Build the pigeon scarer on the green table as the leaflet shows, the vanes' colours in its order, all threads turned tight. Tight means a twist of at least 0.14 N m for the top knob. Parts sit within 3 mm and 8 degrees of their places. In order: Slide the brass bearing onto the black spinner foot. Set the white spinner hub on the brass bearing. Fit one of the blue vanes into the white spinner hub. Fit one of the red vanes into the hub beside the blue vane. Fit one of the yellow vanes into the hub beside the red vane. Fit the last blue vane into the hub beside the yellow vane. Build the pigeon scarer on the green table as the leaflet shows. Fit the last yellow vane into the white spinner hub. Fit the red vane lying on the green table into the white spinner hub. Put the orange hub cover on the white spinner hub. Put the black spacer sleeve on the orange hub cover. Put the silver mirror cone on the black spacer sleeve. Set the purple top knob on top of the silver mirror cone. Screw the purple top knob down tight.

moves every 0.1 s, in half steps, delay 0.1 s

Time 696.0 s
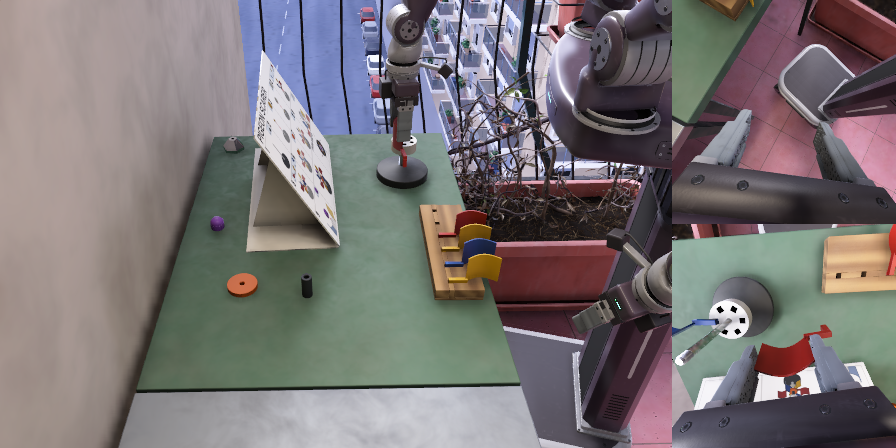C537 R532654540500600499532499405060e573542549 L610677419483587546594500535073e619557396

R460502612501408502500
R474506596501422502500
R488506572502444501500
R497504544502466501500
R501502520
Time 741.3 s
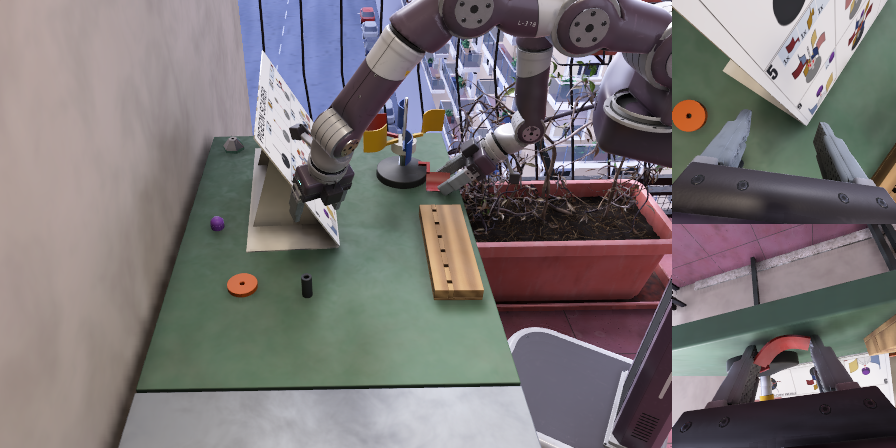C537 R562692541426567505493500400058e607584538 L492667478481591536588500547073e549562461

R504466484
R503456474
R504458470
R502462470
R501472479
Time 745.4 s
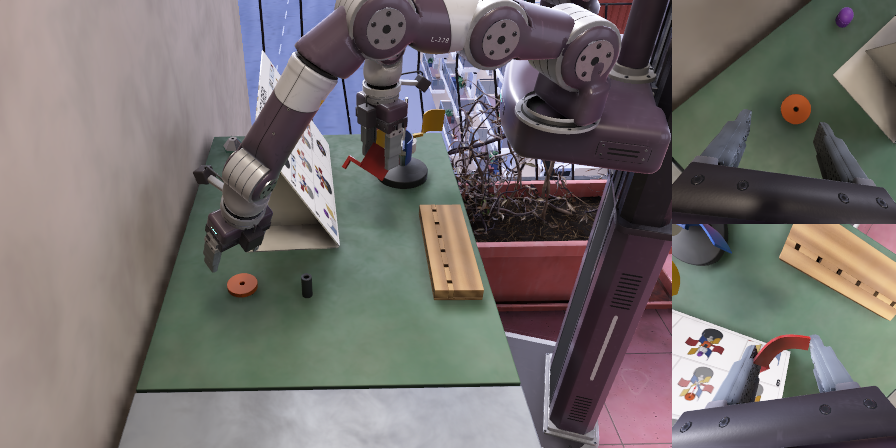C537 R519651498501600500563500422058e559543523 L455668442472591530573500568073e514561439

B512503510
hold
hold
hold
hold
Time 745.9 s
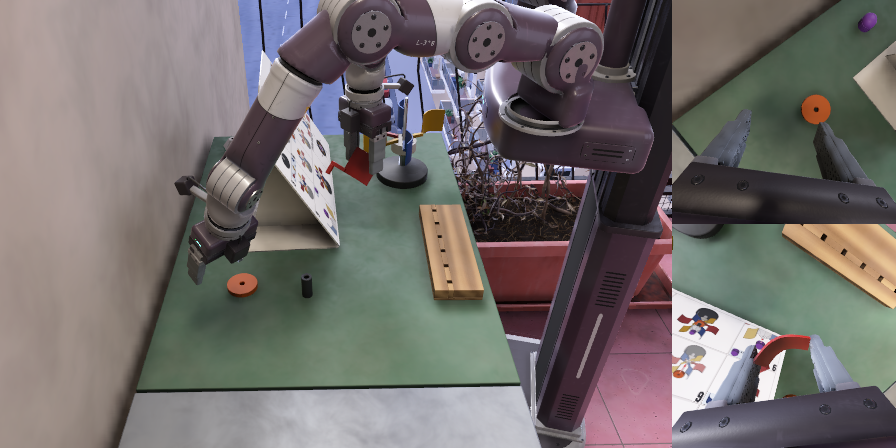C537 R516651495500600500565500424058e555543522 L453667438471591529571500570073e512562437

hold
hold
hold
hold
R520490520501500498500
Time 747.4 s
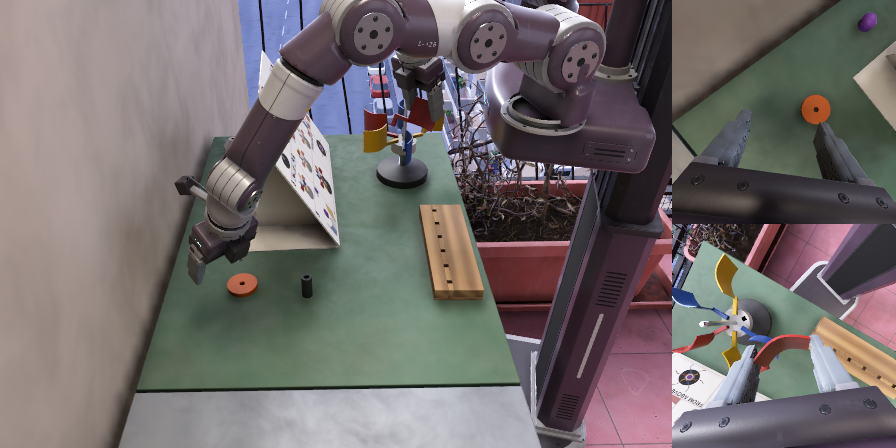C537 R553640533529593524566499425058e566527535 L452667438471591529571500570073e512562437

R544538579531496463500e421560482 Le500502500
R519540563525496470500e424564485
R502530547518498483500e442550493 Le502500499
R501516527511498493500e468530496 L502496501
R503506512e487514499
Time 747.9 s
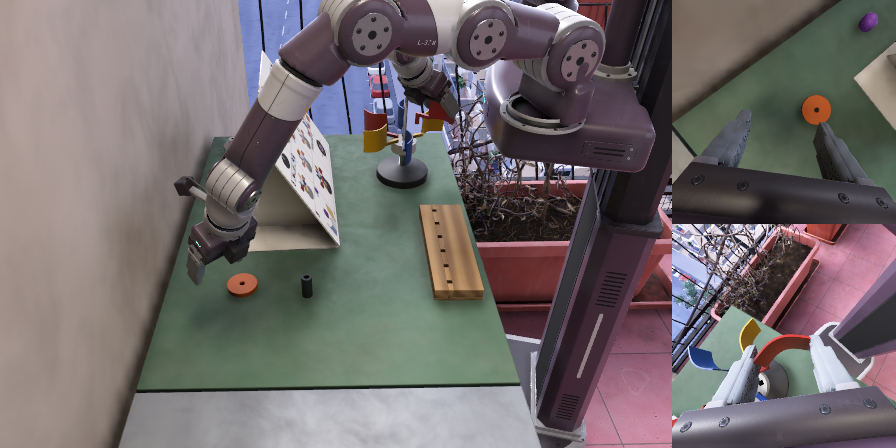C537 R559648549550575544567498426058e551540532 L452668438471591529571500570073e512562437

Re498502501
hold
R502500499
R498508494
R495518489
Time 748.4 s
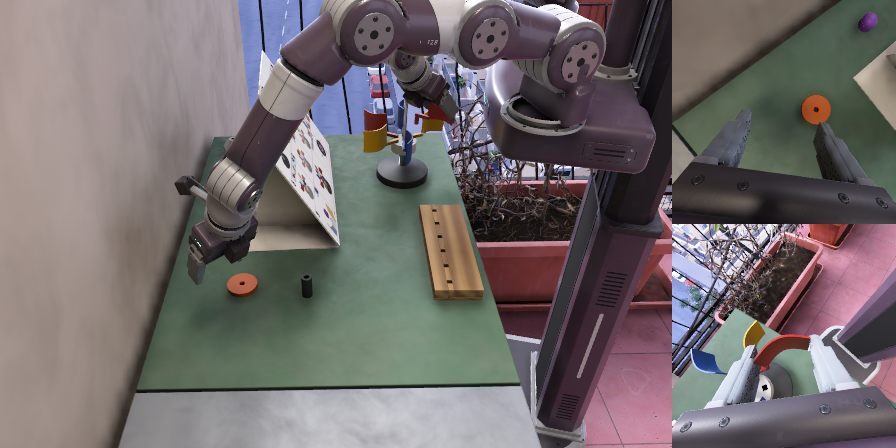C537 R560649550549575545568499427058e551540532 L452667438471591529571500570073e512562437

R494522485500498500500
R494522485
R494520487
R495520491
R499518496
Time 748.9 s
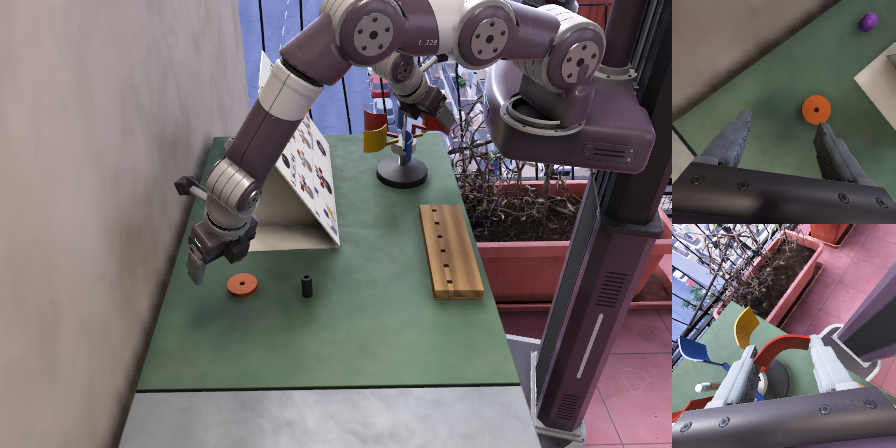C537 R558654546549574545569499427058e548546528 L452667438471591529571500570073e512562437

R502514499
R502508501
hold
hold
hold
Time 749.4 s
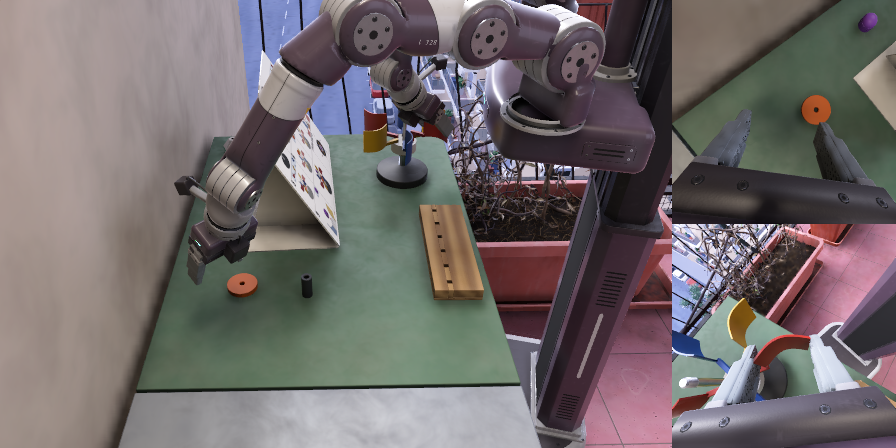C537 R557657545549575545569499427058e548548528 L452667438471591529571500570073e512562437

R502500501502498499500
R502502501
R502506501
R502508501501500502500
R502512501
R502514501
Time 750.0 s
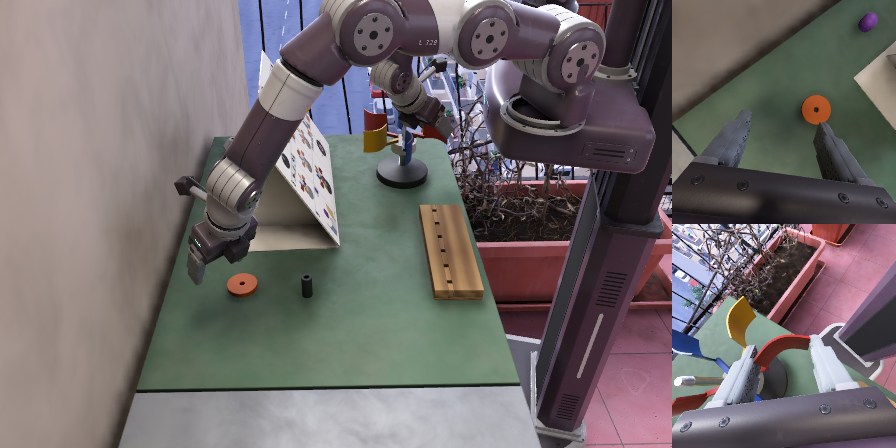C537 R557659545548574546569500428058e547550527 L452667438471591529571500570073e512562437

R502518501
R501518502
R502512501
hold
hold
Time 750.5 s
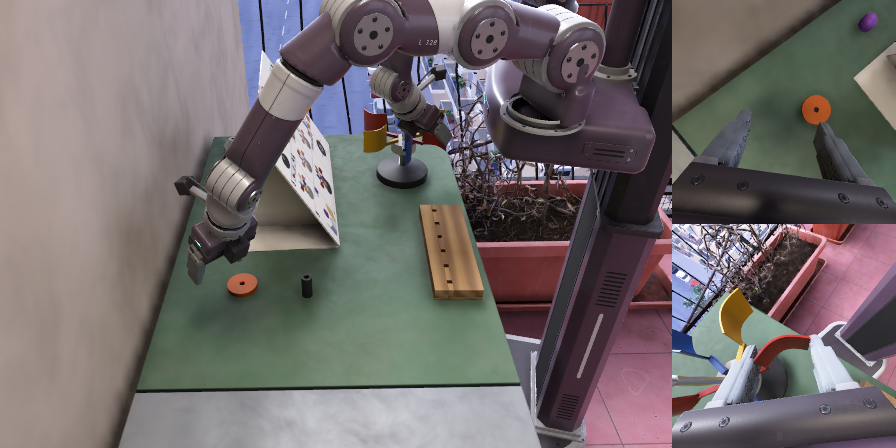C537 R557663545548574546569500428058e546553526 L452667438471591529571500570073e512562437

hold
R503498503500500500512
hold
hold
hold
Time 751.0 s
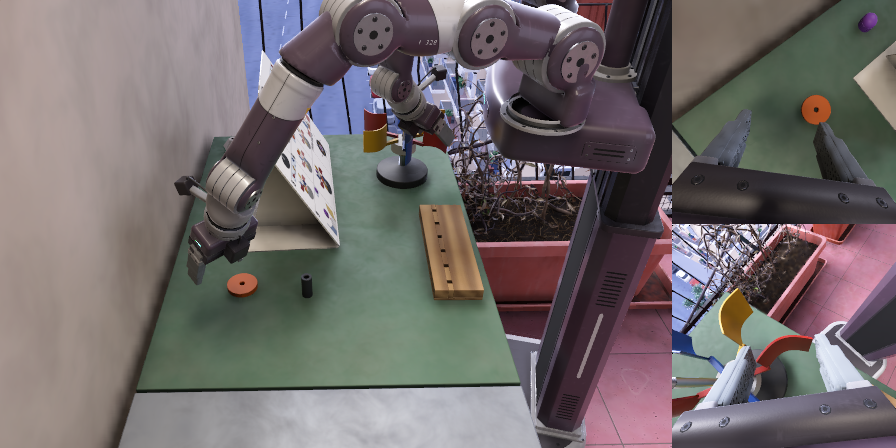C537 R557663545548574547569500428070e546553526 L452667438471591529571500570073e512562437

R499496498 L503500503
R491482490 L506510515500506500500
R480464479498502501500 L510526528500512500500
R476452471497510503500 L514542546500520500500
R483450474492522510500 L516554558498524501500
R501456487487544520500 L519560561499526502500
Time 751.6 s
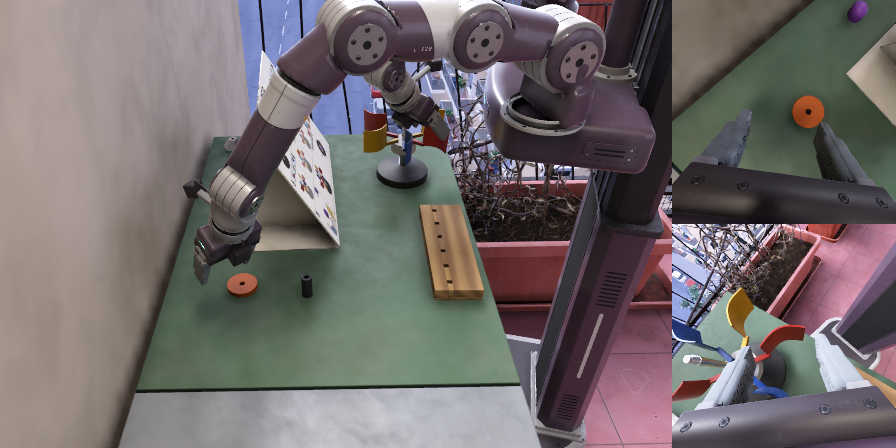C537 R553654540549577541564500423070e548545528 L454676446476591532579500561073e510568441

R518462506481566530500 L517556557501526502500
R525468541483578538500 L514540546501520502500
R522472575488578540500 L511526532500512500500
R510480605493566535500 L507512517500506500500
R496488625497552528500
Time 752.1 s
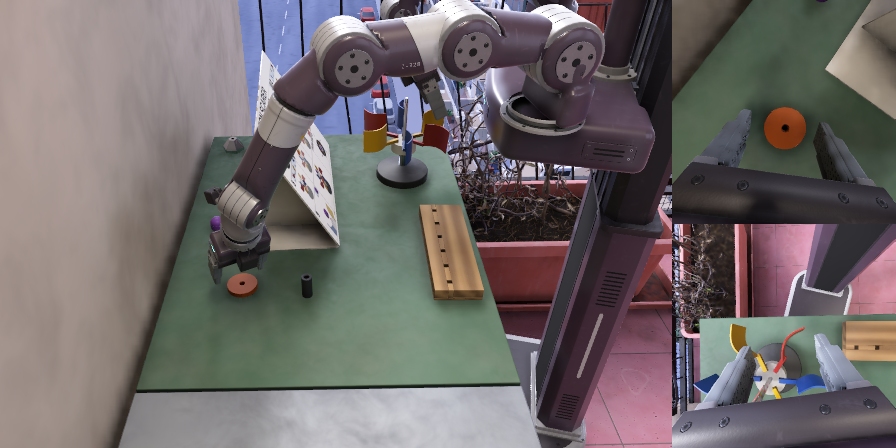C537 R556646553535594502507499400070e559527553 L457686457481591536588500548073e508577446

R484500635501540520500
R479510636505532517500
R477522637507532517500
R476530635507536519500
R479538630510542522500
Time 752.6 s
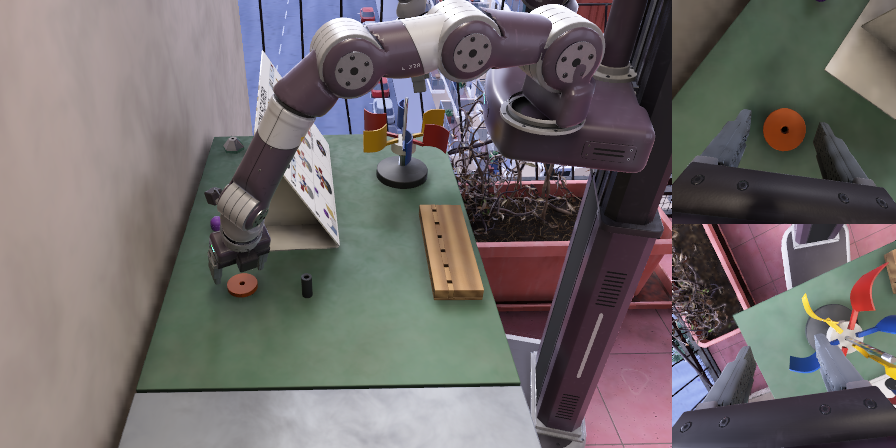C537 R551650587517598493473498404070e563528579 L457686456481591536588500548073e508577445

R483542621513546524500
R488536594513540519500
R494526564512530515500
R498514532509518510500
hold
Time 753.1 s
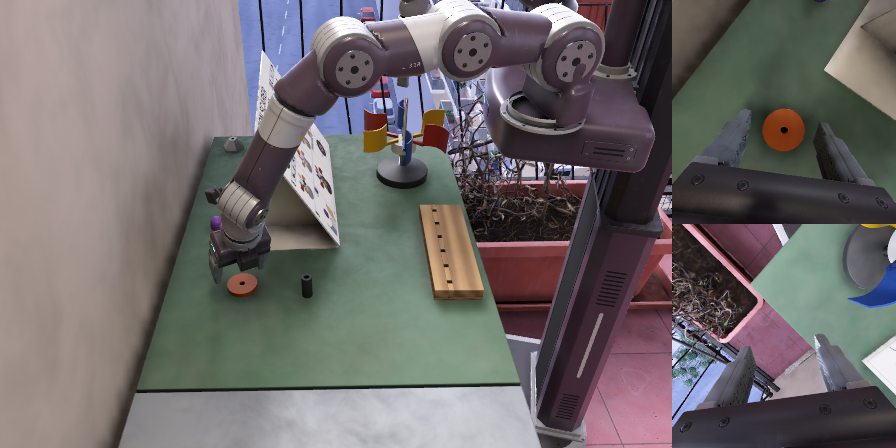C537 R547657608500600499445499417070e566535593 L457686457481591536588500548073e508577445

R501500502
hold
L502502501
L506516500
L512530499
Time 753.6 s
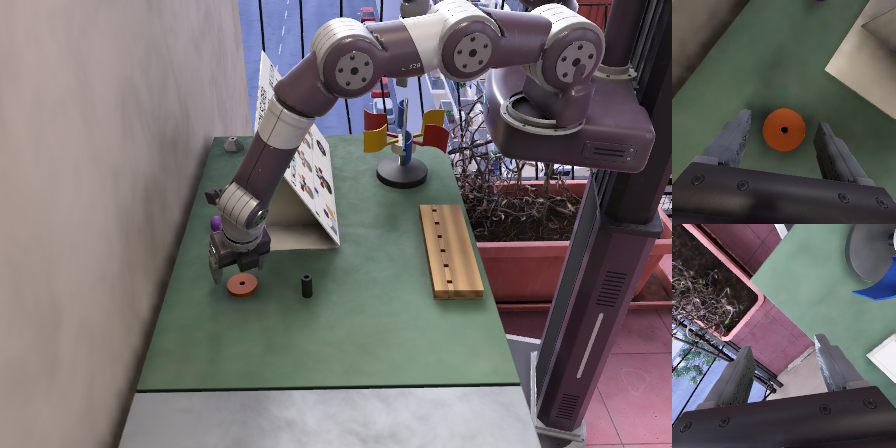C537 R547658609500600500444500417070e566535593 L457688457481591536588500548073e508578445

Re488496509 L510536497e499518498
L504532499
L502520501
L500506500
hold
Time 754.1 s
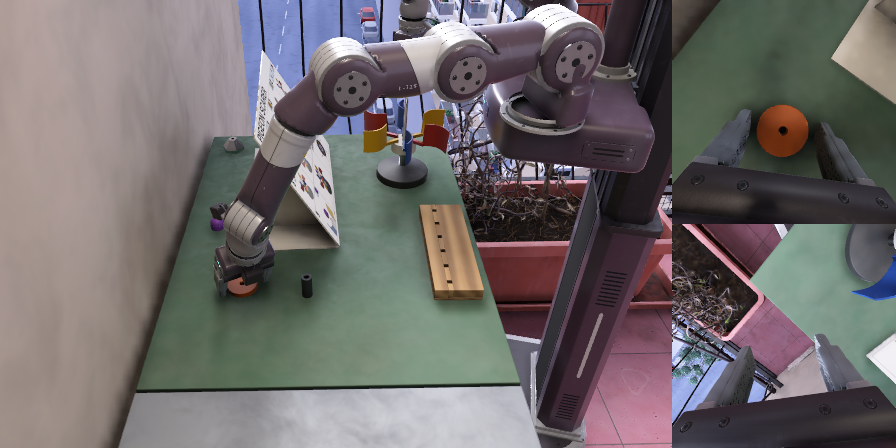C537 R547658609500600500445500417070e565534594 L458694456481591536588500548073e507584445

hold
L502498499498500501480
hold
hold
hold
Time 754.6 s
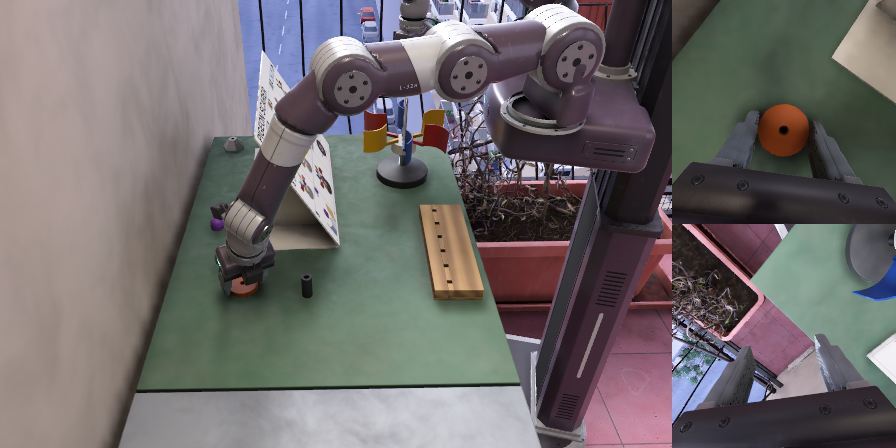C537 R547658609500600500445500417070e565534594 L458694456481592535588500548057e507584445

L502494501
L507476502501500502495
L516456506501502502500
L542442516500506500500
L570438529501512498500
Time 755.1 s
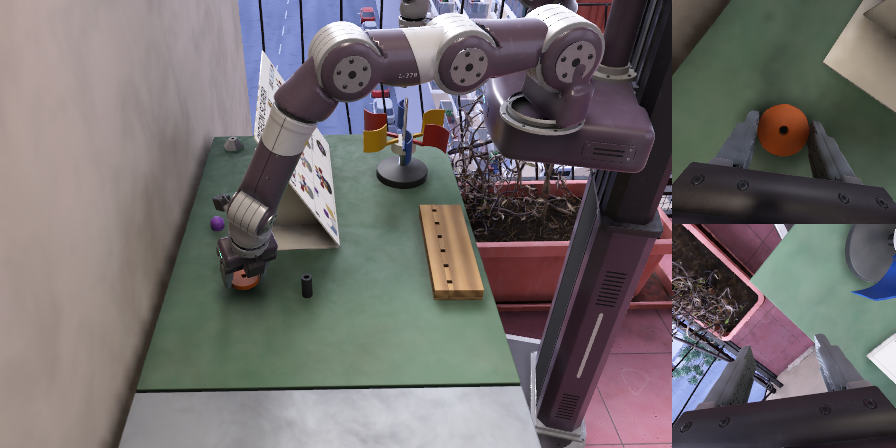C537 R547658609500600500445500417070e565534594 L461687458480591535589501546057e507574446

L595438539501516498500
L609442545501520498500
L618446547500524500500
L621450548500528500500
L621452550501532498500
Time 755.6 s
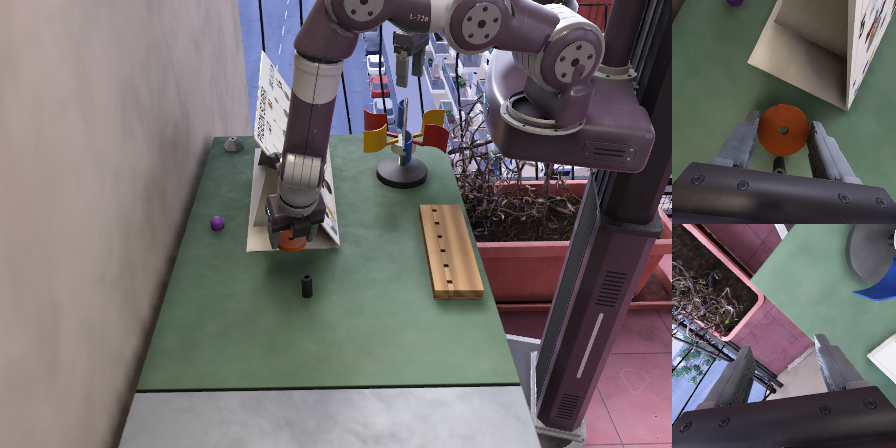C537 R547658609500600500445500417070e565534594 L488672469486592538595502530057e512552450

L620454555501536498500
L615454566501544498500
L606452577499550498500
L589452592501552498500
L572452607501550498500
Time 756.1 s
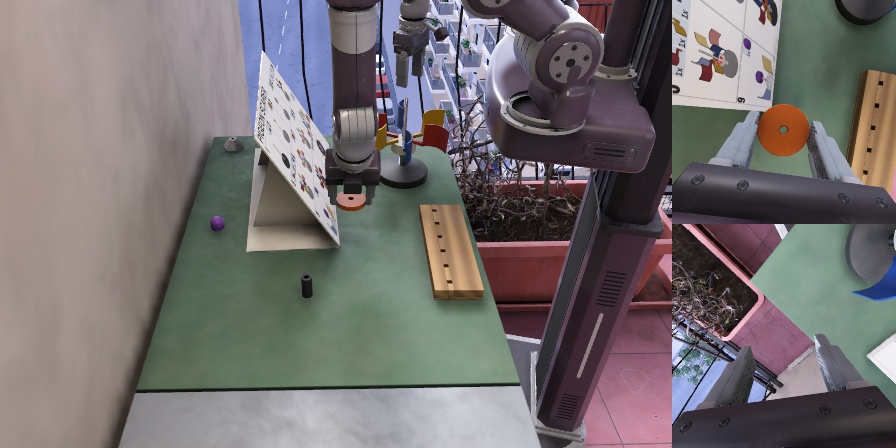C537 R547658609500600500445500417070e565534594 L514660487502592540600501492057e519538464

L558452617501544498500
L549454619502538499500
L543454621504532499500
L541454622504528499500
L541452622504522499500
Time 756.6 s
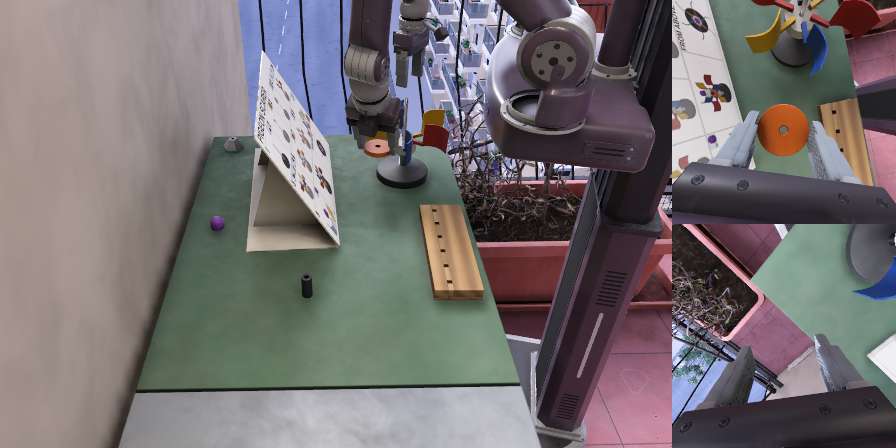C537 R547658609500600500445500417070e565534594 L526649517515592537592500461057e532528489

L542454619502520499500
L543456613501518498500
L540460601501516498500
L531468579502510499500
L520476553502506499500
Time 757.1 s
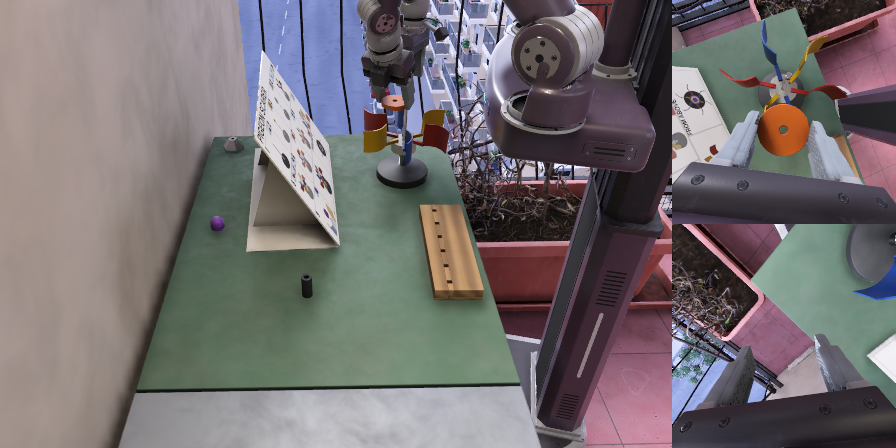C537 R547658609500600500445500417070e565534594 L535639544521592534585500448057e545523502

L511486526
L505494509502502499500
hold
hold
hold
hold
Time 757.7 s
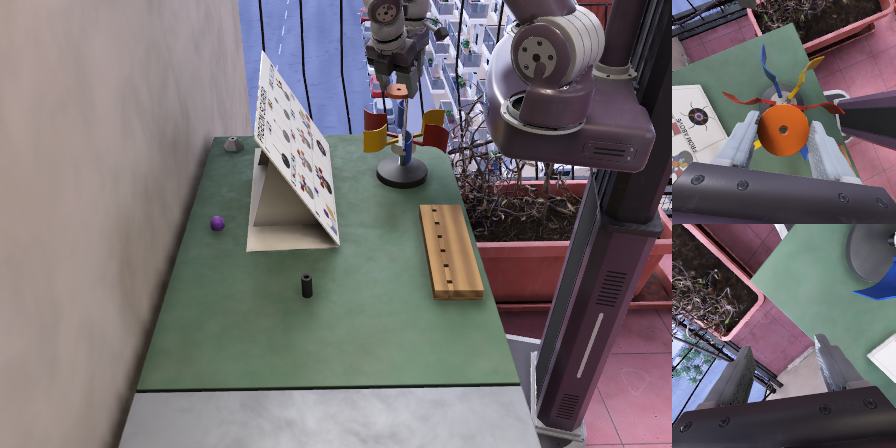C537 R547658609500600500445500417070e565534594 L536637547521591534585500447057e547523504

L501500496
L500500494
hold
hold
hold
L514506515
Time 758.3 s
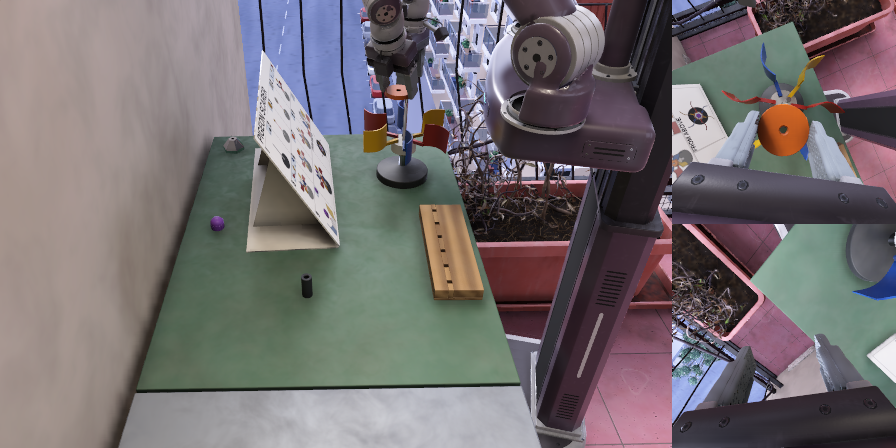C537 R547658609500600500445500417070e565534594 L536638547521591534585500447057e547523504

L525514531
L531520537
L525522533
L515522517
L507520502
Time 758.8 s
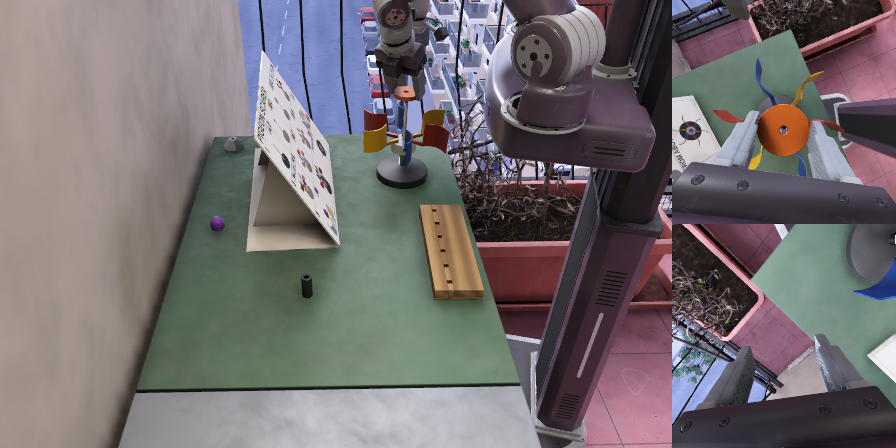C537 R547658609500600500444500417070e565534594 L541643555521592534585500447057e548528511

L501526498
L501538498
L501556498
L501574498
L500578500
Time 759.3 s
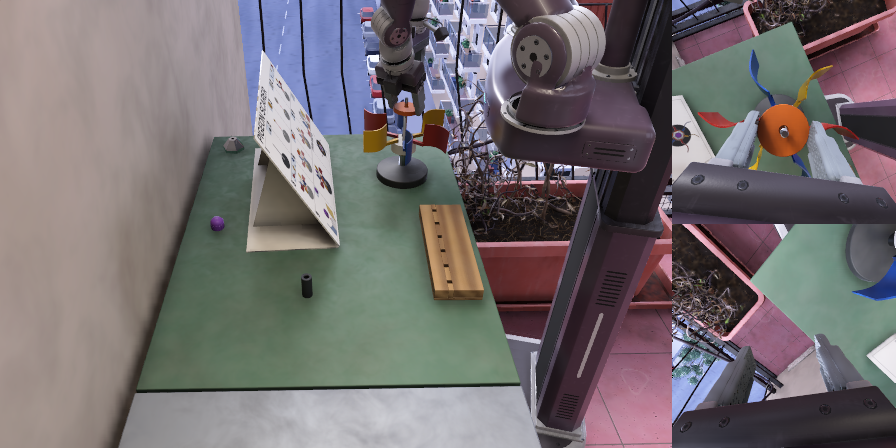C537 R547658609500600500445500417070e565534594 L541656555522592534585500447057e544537516

L500572500
L501554498
L501534498
L501514498
hold
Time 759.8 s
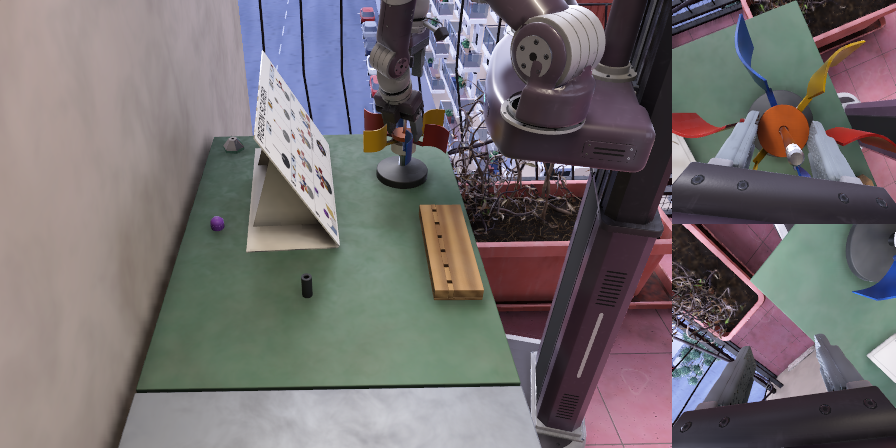C537 R547658609500600500445500417070e565534594 L541668555522591534585500447057e541548520

L501500498
hold
L501500498500500500510
L501500498500500500506
hold
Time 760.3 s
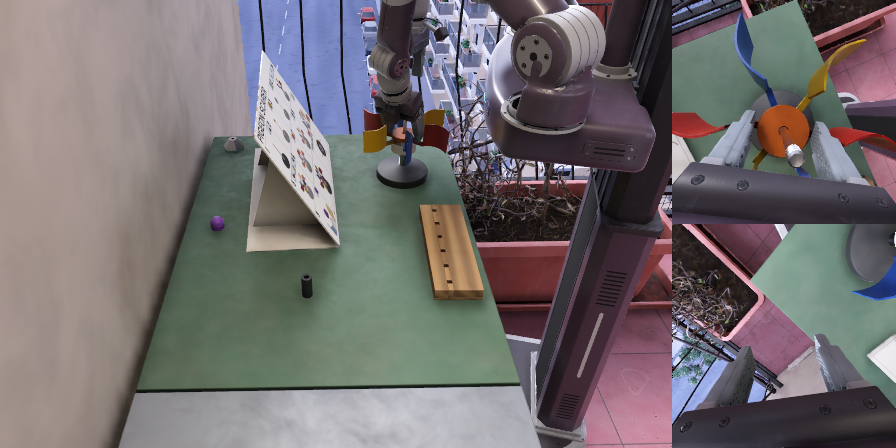C537 R547658609500600500445500417070e565534594 L541668555522591534585500447063e541548520

hold
L501494498
L498474494
L497452490
L494436487
L493432481
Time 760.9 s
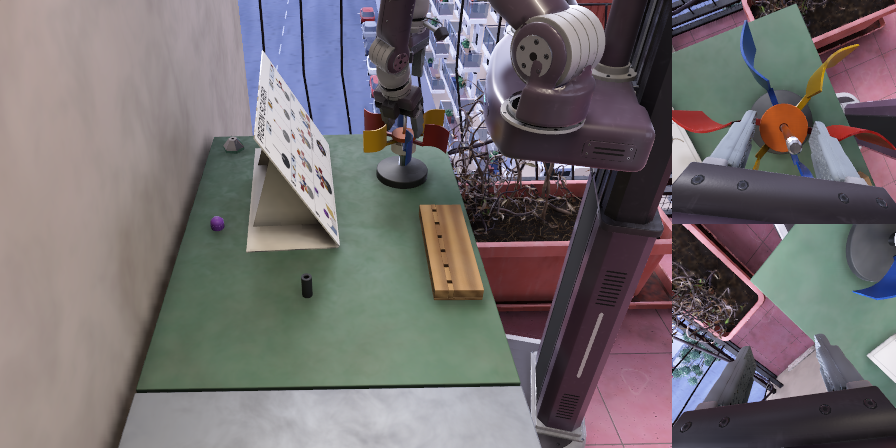C537 R547658609500600500445500417070e565534594 L541662554521591535585500447063e542541517

L484444463
L472462441
L458480414
L449492394
L444500383
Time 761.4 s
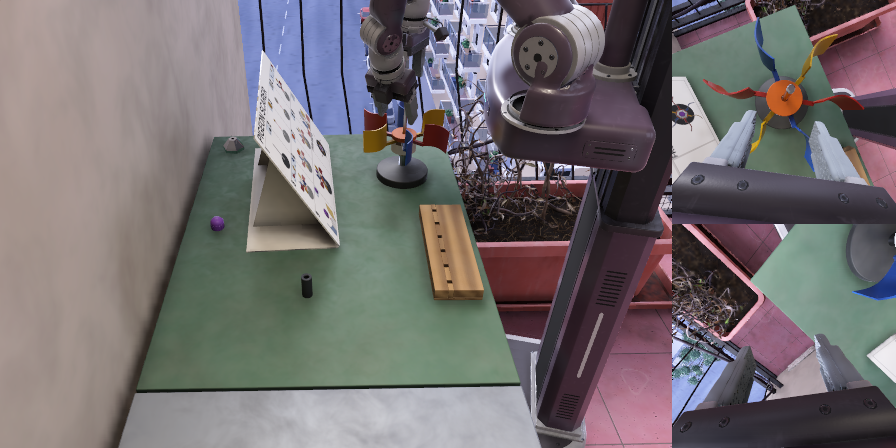C537 R547658609500600500445499417070e565534594 L533651540521591535585501447063e536532503

L443504379498500501500
L443508379
L443510381
L443514381
L443520381
